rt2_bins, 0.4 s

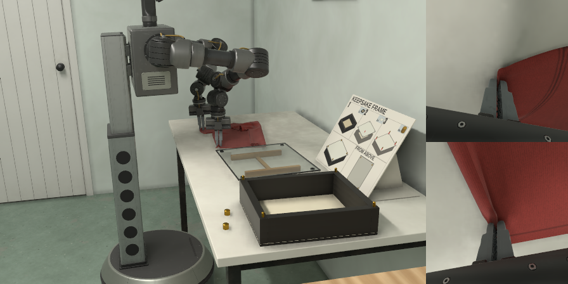R 316 -88 14, 0 0 -100, 97 -24 0, 4. L 292 207 14, 5 -1 -100, 97 -24 5, 4. Base. Camera -115 -2042 639, 19 94 -29, 98 -21 -4

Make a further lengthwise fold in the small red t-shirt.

0 128 128 128 128 128 128 249 129 128 130 128 128 128 240 128 128 128
